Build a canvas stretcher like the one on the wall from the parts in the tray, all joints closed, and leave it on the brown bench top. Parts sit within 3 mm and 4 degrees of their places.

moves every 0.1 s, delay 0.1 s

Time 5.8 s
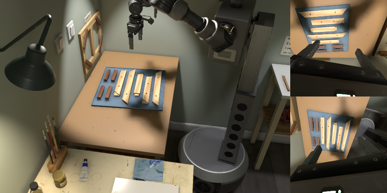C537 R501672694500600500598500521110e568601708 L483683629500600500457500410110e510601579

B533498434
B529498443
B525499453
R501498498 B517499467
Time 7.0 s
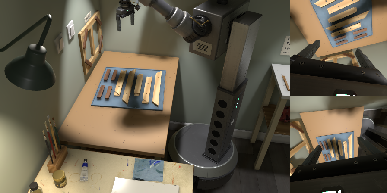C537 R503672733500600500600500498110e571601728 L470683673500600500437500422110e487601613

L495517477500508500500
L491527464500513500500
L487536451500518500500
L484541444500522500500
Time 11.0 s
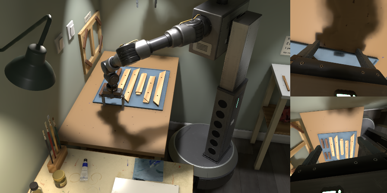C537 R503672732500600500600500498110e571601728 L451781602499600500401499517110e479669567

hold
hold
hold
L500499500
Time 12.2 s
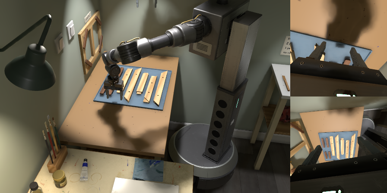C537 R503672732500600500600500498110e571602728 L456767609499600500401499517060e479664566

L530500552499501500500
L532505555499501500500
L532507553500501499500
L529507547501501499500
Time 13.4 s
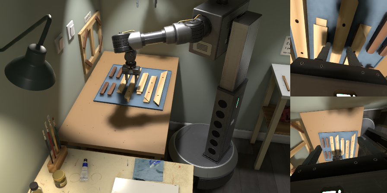C537 R503672732500600500600500498110e571602727 L478770647500600500402500520050e470669596

L500502500
L500504500
L499510500500501500500
L499516500
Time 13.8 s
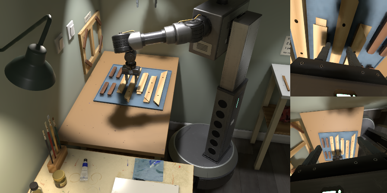C537 R503672732500600500600500498110e571602728 L477772647500600500402500520050e470670596

L500519500
R500500500 L501517500
L500512499
L500506500500500500460
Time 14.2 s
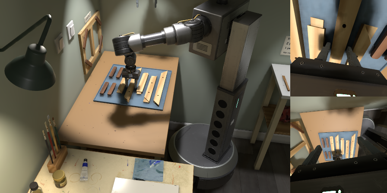C537 R503672732500600500600500498110e571602727 L477779647500600500402500521050e471675598

L500502500500500500460
L501501500500500500460
L500500500500500501490
L500499500500500500490
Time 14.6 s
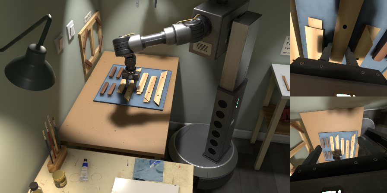C537 R503672732500600500600500498110e571602727 L477780647500600500402500521039e471675598

L500497500500500500490
L500492500
L501482499500499500500
L501473497500497500500
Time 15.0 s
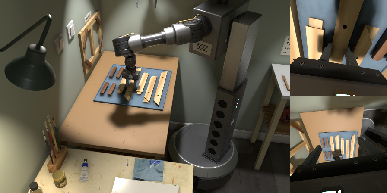C537 R503672732500600500600500498110e571602727 L477778647500600500402500521039e470673597

L502471491500492500500
L504474483500486500500
L505484472500479500500e505489471
L506493464500473500500e508493464
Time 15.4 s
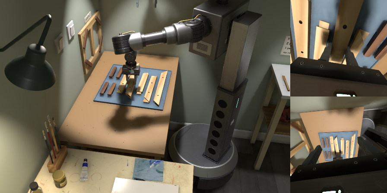C537 R503672732500600500600500498110e571601728 L478767641499600500400499505039e471667588

L507498459500469499500e511496460
L508500458500468499500
L508499458500467500500
L508499458500467500500
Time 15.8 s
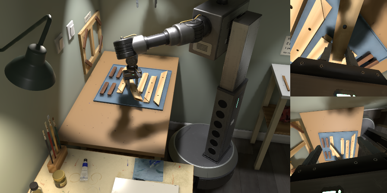C537 R503672732500600500600500498110e571602727 L481766624500600500409500459039e477666569

L508500458500467500500
L508500458500467500500
L507502458500468500500
L507505459500469500500
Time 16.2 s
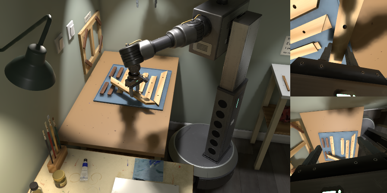C537 R503672732500600500600500498110e571602727 L485766605500600500440500420039e488665552

L507511464500472500500
L506518470500476500500
L503523481500485500500
L501524490500492501500
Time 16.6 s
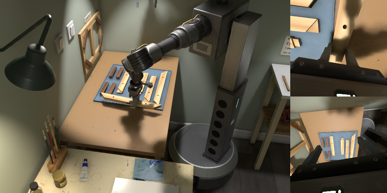C537 R503672732500600500600500498110e571602727 L488772591501600500475500403039e495665544

L501521497
L501517500
L501510501
L500504500
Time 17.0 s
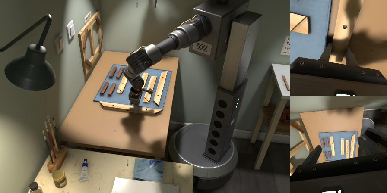C537 R503672732500600500600500498110e571602727 L488781589500600500479500402039e493667546

hold
L500501500500500500500
hold
hold
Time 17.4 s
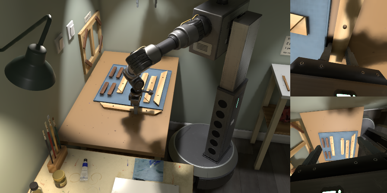C537 R503672732500600500600500498110e571602727 L488782589500600500479500402039e493667546

L500501500500500500510
L500501500500500500507
hold
hold
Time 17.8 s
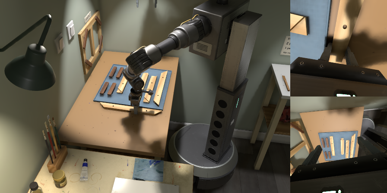C537 R503672732500600500600500498110e571602727 L488782589500600500479500402039e493667546

hold
hold
hold
hold
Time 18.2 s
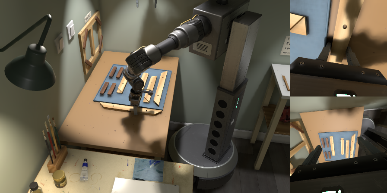C537 R503672732500600500600500498110e571602727 L488782589500600500479500402046e493667546

L501497501
L501495501
L500488500
L500477500
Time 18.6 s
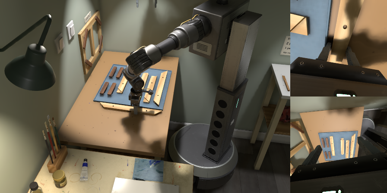C537 R503672732500600500600500498110e571602727 L488780590500600500479500402046e493666545

L501470507500503500504
L503469518500509500500
L504476532499516500500e483498517
L506486547499523500500e469503537
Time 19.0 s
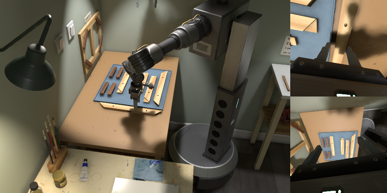C537 R503672732500600500600500498110e571602727 L489768594500600501471501404050e493664546

L507494557500528500500e463507553
L509499562500531500500
L509500563500532500500
L510500562500532500500
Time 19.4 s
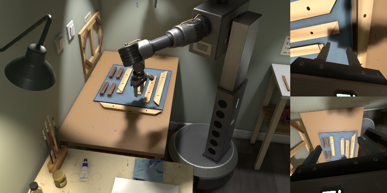C537 R503672732500600500600500498110e571602727 L492766619500600500433500425050e477668571

L510500562500531500500
L510502563500531500500e485506574
L510504563500531500500e491504573
L510506564500531500500e497505571
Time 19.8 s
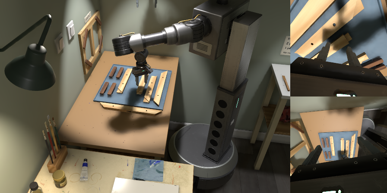C537 R503672732500600500600500498110e571601728 L496767646500600500407500464050e470670603

L510506560500530500500e502506563
L509506557500529500500e507506559
L507505547500524500500e508503547
L505504533501517500500e507502531
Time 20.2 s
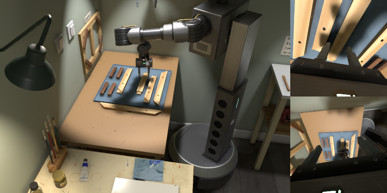C537 R503672732500600500600500498110e571601728 L499769672500600499400500508050e472673629

L503503519501510500500
hold
L500500501
hold
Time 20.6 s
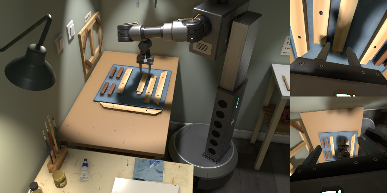C537 R503672732500600500600500498110e571601728 L500770679500600500402500521050e473673633

hold
hold
L500502499
L500504499
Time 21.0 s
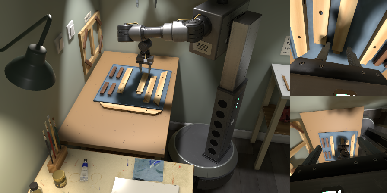C537 R503672732500600500600500498110e571601728 L500770679500600500402500520050e473673633

L500510499
L500516499
L500519500
L500517500
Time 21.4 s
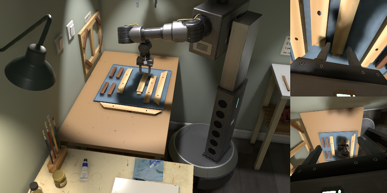C537 R503672732500600500600500498110e571601728 L500776678500600500402500520050e474678633

L500512500
L501507500500500500460
L501502500500500500460
L500500500500500500460
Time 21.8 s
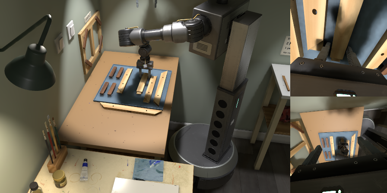C537 R503672732500600500600500498110e571601728 L500780678500600500402500520040e475680633

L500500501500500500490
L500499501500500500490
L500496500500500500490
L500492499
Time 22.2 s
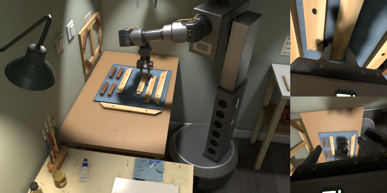C537 R503672732500600500600500498110e571601728 L500780679500600500402500520039e474680633

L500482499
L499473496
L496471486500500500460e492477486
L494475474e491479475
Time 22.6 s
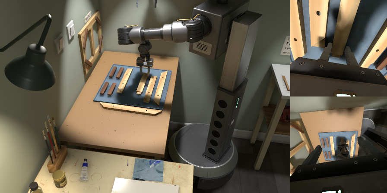C537 R503672732500600500600500498110e571601728 L500772677500600500402500520040e472673630

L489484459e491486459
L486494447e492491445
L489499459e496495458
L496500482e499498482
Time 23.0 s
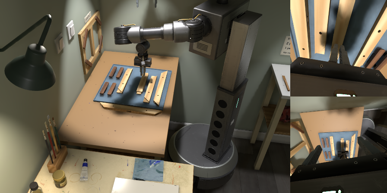C537 R503672732500600500600500498110e571601728 L495766659500600500402500520000e469668611

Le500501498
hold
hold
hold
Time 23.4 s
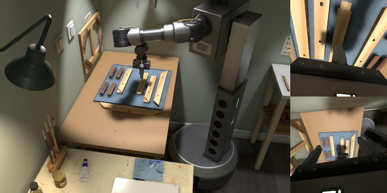C537 R503672733500600500600500498110e571602728 L495766658500600500402500520000e469669610

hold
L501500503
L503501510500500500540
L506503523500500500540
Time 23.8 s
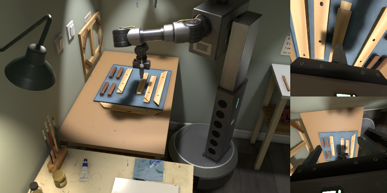C537 R503672732500600500600500498110e571602727 L495766658500600500402500520000e469669612

L509505535500500500540
L511506540500500500533
L511506538
L507506527
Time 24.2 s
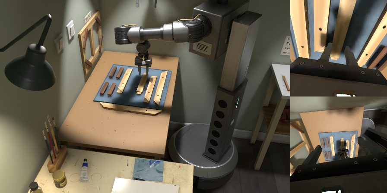C537 R503672732500600500600500498110e571602727 L499768673501600500402501520051e472672628

L504506514
L502504505
hold
hold
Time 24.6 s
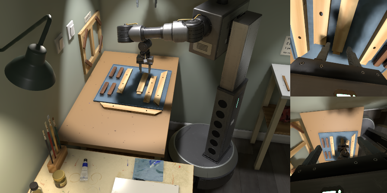C537 R503672732500600500600500498110e571602727 L500770678500600500402500520051e473674632

hold
L500500500
hold
L500500500500499500500
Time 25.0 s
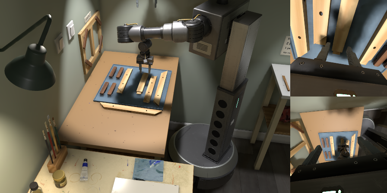C537 R503672732500600500600500498110e571602727 L500770679500600500402500520051e473674632

L500502500
L500504500
L500510501
L499516501500500501500e503507505
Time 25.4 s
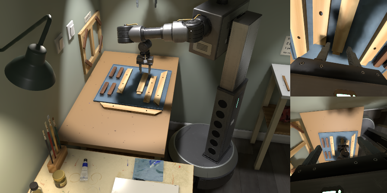C537 R503672732500600500600500498110e571602727 L500772679500600500402500519051e473675632

L500519500
L500517500
L501512500
L500506499500500500460
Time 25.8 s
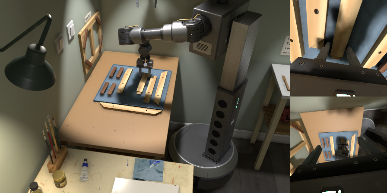C537 R503672732500600500600500498110e571601728 L500779679500600500402500519051e474679634

L500503499500500500460
L500501500500500500460
L500500500500500500490
L500500500500500500490
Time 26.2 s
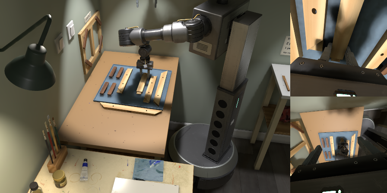C537 R503672732500600500600500498110e571601728 L500780679500600500402500519039e474680633

L500497500500500500490
L500492500
L500482499
L499473496
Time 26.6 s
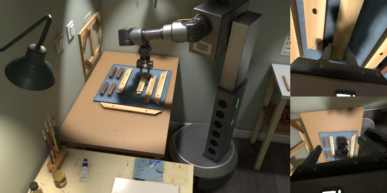C537 R503672732500600500600500498110e571601728 L500778679500600500402500519039e474677633

L497471486
L494474474
L489484459
L486493447e492490446
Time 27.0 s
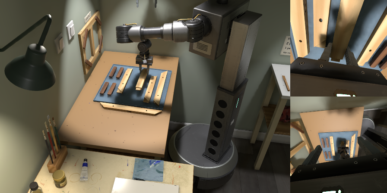C537 R503672733500600500600500498110e571601728 L498767671500600501402500519039e470670621

L485498440e496492439
L484499439e501494434
L484500439e506494431
L485500439
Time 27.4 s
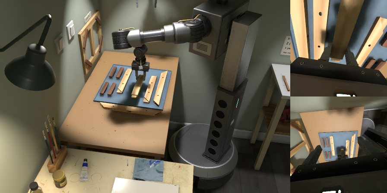C537 R503672732500600500600500498110e571602728 L491766645500600501402500519039e470667592

L484500439
L485500439
L485500439
L484500439
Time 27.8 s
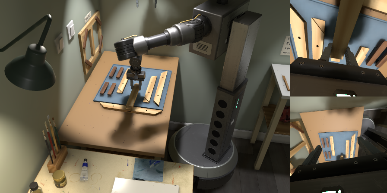C537 R503672732500600500600500498110e571601728 L485766618500600501402500519039e481665563

L484499439
L485500439499501500500
L485504441
L485510443
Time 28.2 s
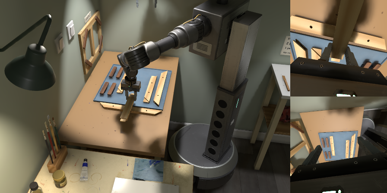C537 R503672732500600500600500498110e571601728 L478766592500600501402500520039e496662542

L488516454
L492521468
L495524482
L498523493
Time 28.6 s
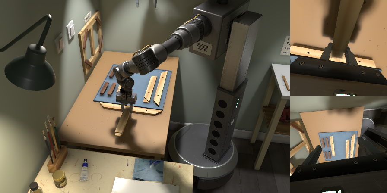C537 R503672732500600500600500498110e571601728 L474774574500600500402500520039e499662539

L500518499
L501513500
L500506501
hold
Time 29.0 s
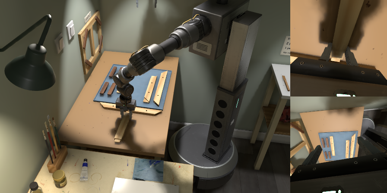C537 R503672732500600500600500498110e571601728 L473782573500600500402500520039e497664541

hold
L500501500
hold
hold
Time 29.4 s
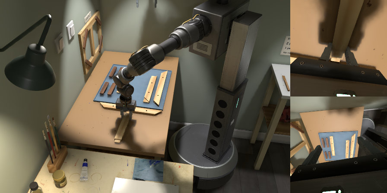C537 R503672732500600500600500498110e571601728 L473782573500600500402500520039e497664542

hold
L500501501
L501501503500499500500
L501501506
